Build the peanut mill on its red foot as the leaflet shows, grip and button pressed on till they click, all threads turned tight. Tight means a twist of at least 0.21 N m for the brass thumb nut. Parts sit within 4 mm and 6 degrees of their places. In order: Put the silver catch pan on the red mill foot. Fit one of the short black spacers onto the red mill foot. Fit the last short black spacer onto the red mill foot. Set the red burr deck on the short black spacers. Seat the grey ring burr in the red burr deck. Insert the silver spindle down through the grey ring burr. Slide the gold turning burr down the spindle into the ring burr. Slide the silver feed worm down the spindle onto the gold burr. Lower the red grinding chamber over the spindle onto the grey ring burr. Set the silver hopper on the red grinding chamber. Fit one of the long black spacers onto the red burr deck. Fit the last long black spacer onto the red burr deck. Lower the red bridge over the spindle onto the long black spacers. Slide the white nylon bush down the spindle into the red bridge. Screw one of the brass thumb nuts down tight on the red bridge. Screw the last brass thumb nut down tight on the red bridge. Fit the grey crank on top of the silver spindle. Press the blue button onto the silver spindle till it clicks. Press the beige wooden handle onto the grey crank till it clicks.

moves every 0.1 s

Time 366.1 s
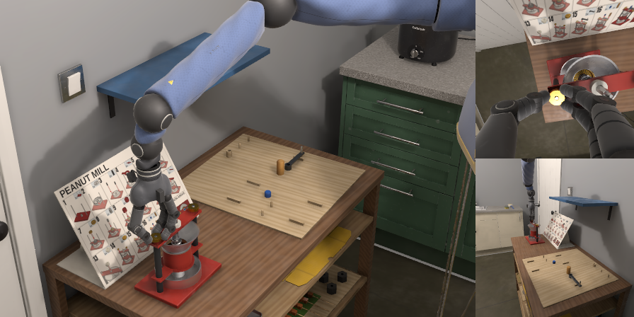C530 R444781634500600500574500567017t500480676i515518678m485522678e523649697

R502499498500553499500
R502499498500552500500
R502499498500551500500
R502498498500550500500e501519499
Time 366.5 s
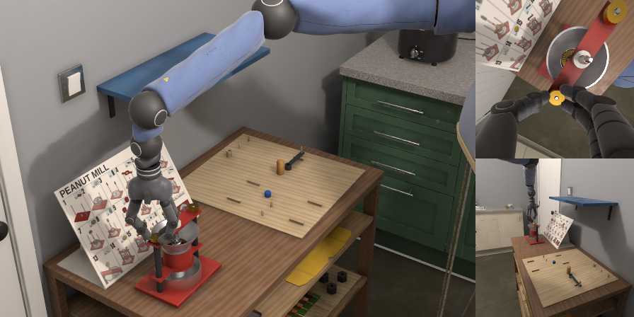C530 R444781635501600500599499484017t500480676i515518678m485522678e523658700

R502499497500550500500
R502499497500551500500
R502498497500551500500
R502499497500550500500
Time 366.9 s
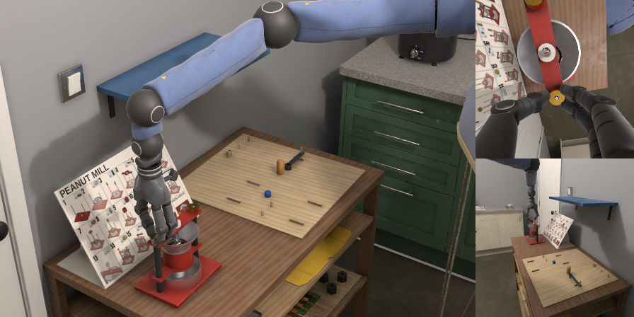C530 R445781635501600500559499419017t500480676i515518678m485522678e524666702

R502499497500550500500e501513496
R501498497500549500500
R501499497500548500500
R501499497500549501500
